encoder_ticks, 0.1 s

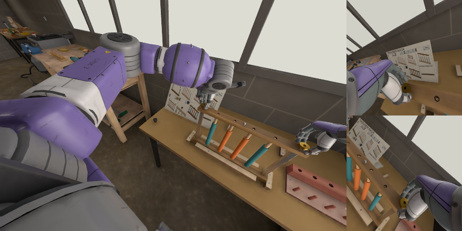R joints 104 53 -100 102 67 -53 40, 531 -190 310, -1 -1 -100, 96 30 -1, 32, tips 15 23 124, 23 70 126, 6 70 125, -10 40 65. L joints 107 38 -105 99 57 -88 107, 534 191 312, 1 -1 -100, -74 -67 0, 31, tips 16 -24 124, 24 -71 126, 6 -70 125, -10 -40 66. Torso joints 525. Base. Head 37 44. Camera 87 48 665, 58 43 -70, 60 -80 0
3231,2657,911,3208,2814,1449,2505,32,15,23,124,23,70,126,6,70,125,-10,40,65,3270,2485,858,3180,2697,1049,3262,31,16,-24,124,24,-71,126,6,-70,125,-10,-40,66,525,0,0,2048,2464,2550

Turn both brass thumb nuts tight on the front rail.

3210,2663,934,3124,3048,1518,2098,29,15,25,125,24,67,126,6,67,125,-10,40,66,3247,2402,878,3070,2762,920,3427,28,15,-26,125,24,-68,126,6,-68,126,-10,-40,66,526,0,0,2048,2464,2550
